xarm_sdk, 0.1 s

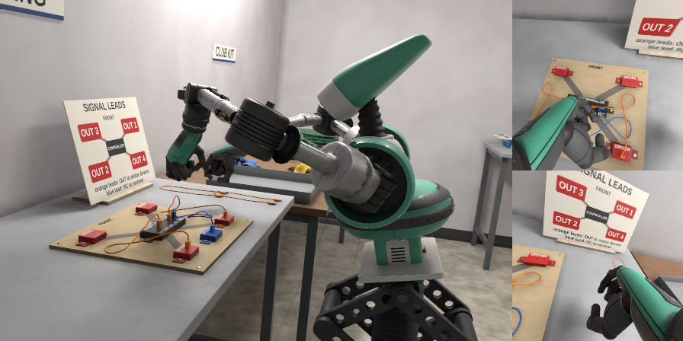R 537 -139 81, 17 24 -96, 92 -40 6, 11, tips 17 28 106, 18 65 107, 6 43 74, -10 40 66, -21 39 59. L 520 91 144, -24 -54 -81, -67 -51 54, 12, tips 17 -28 107, 17 -66 108, 6 -43 74, -10 -40 66, -21 -39 60. Base. Camera 46 1324 419, 24 -95 -19, -96 -26 8
right.set_servo_cartesian([537.0, -138.6, 81.2, 176.5, -16.6, 67.5])
right.set_gripper_position(95)
right.move_thumb(17.5, 28.4, 105.9)
right.move_index(17.7, 65.0, 107.1)
right.move_middle(6.4, 43.3, 74.1)
right.move_ring(-9.8, 40.1, 65.6)
right.move_little(-21.0, 39.4, 59.2)
left.set_servo_cartesian([520.3, 90.6, 144.4, 146.5, -13.9, -43.9])
left.set_gripper_position(104)
left.move_thumb(17.5, -27.8, 106.6)
left.move_index(17.4, -66.0, 107.5)
left.move_middle(5.8, -43.1, 73.7)
left.move_ring(-9.7, -40.1, 66.3)
left.move_little(-21.3, -39.0, 59.6)
base.move(0.0, 0.0, 0.0)

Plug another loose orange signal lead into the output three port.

right.set_servo_cartesian([540.8, -169.8, 80.7, 178.0, -14.5, 58.1])
right.set_gripper_position(107)
right.move_thumb(17.5, 28.0, 106.6)
right.move_index(17.3, 65.8, 107.7)
right.move_middle(6.4, 43.3, 74.0)
right.move_ring(-9.9, 39.5, 65.8)
right.move_little(-20.7, 39.5, 59.0)
left.set_servo_cartesian([510.9, 76.5, 152.9, 141.2, -11.3, -35.7])
left.set_gripper_position(102)
left.move_thumb(17.8, -27.6, 106.2)
left.move_index(17.3, -65.5, 107.5)
left.move_middle(5.7, -43.2, 73.9)
left.move_ring(-9.7, -40.1, 66.5)
left.move_little(-20.8, -38.8, 59.2)
base.move(0.0, 0.1, 0.0)
